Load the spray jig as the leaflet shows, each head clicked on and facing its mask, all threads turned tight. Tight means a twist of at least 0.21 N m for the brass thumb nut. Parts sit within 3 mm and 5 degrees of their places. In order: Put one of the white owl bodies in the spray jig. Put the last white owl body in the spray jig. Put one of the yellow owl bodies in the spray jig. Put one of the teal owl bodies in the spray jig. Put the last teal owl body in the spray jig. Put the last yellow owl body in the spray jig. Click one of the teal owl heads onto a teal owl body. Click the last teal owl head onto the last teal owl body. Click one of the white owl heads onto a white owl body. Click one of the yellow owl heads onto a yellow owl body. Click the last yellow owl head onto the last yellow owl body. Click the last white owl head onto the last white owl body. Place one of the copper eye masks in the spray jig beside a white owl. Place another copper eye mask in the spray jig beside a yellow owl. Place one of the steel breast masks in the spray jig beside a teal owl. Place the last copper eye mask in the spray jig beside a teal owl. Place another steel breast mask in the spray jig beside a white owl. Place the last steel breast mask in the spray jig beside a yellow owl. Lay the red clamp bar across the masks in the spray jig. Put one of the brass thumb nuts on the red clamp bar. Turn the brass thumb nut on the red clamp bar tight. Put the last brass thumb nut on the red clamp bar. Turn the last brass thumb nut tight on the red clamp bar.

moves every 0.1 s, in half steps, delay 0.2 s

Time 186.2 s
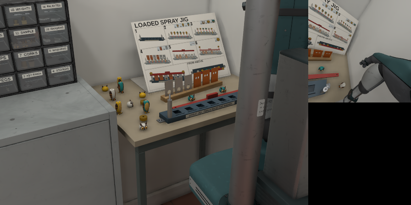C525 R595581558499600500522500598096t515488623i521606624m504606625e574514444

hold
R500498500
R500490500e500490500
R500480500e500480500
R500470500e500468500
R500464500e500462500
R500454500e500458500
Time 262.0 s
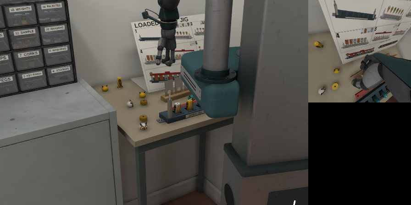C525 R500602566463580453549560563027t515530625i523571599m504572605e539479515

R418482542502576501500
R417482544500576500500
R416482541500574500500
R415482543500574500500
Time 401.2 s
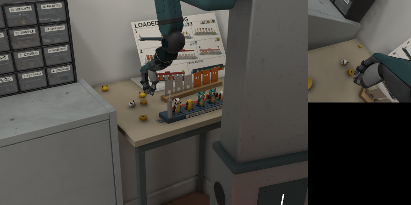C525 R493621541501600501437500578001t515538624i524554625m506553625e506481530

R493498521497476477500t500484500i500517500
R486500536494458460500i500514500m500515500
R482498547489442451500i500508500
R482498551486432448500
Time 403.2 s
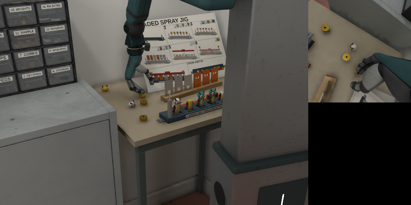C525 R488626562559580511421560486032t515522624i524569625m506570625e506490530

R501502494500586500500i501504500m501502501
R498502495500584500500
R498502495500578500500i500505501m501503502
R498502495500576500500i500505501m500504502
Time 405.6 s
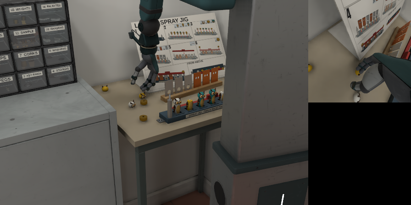C525 R481621560446580473559559555036t515522624i524573626m507573626e510479534

R501506503539414496500
R500506500542414490500
R501508498543414486500
R501510498545418483500
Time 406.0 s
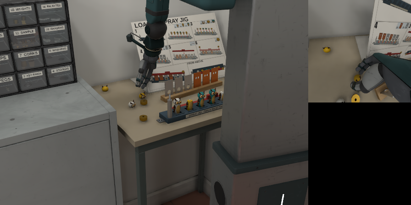C525 R483622561467589468511538592034t515522624i524571626m507571625e511480534

R500510496548422482500
R500508496546428481500
R501508494539440482500
R500506496523466488500
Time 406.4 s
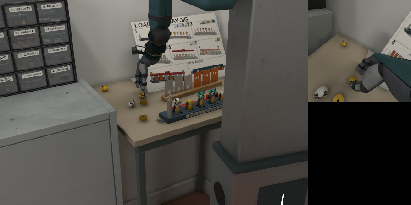C525 R484625562493599488458509591034t515522624i524571626m507571625e510483533

hold
hold
R500500500500500500500
hold
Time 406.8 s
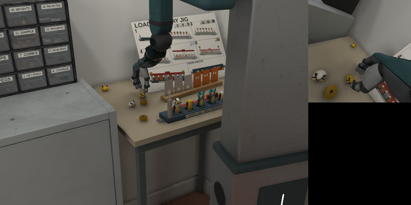C525 R484626562502600501441500580034t515522624i524571626m507571625e509485533

hold
R500516496
R499530493
R499536493500498500500
R499530497
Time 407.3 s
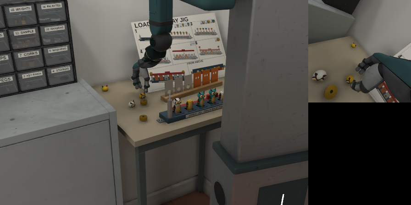C525 R484628561502600501440500580034t515522624i524571626m507571625e509488532

R501520498
hold
R500500500
hold
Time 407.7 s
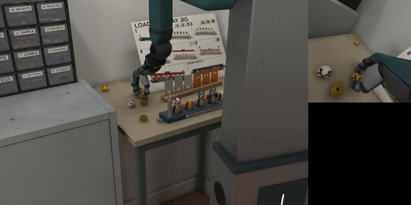C525 R484633561502600501440500580034t515522624i524571626m507571625e509492532

Rt500504500i500494500m500495500
hold
Ri500494500m500494500
Rt500503500i500494500m500494500
Rt500503500i500494500m500494500
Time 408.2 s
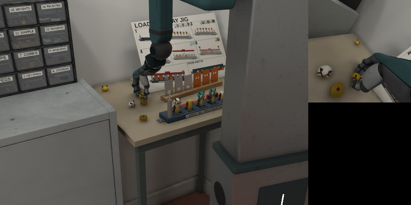C525 R484633561502600501440500580025t516526624i524565626m507566626e509492532

Rt500504500i500494500m500494500
Rt500501500i500498499m499499499
Rt500505499i499497499m499498499
Rt500509498i499497498m499497498
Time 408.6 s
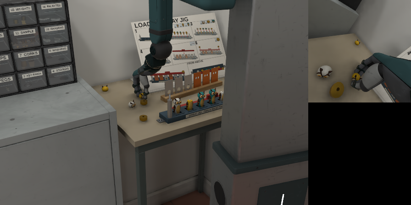C525 R484633561502600501440500580021t515526625i524561626m507562626e509492532

hold
Rt501509498i499495499m500496499
hold
hold
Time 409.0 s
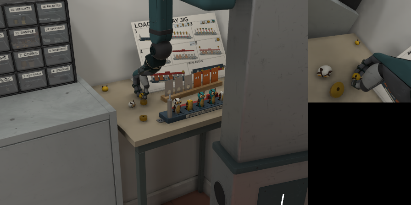C525 R484633561502600501440500580019t515527624i524562625m506562625e509492532

hold
Rt500510498i499494498m500495498
Rt501516496i499491497m500493497
Rt501519494i499490496m500492496
R501498498t502520494i499489496m500491496
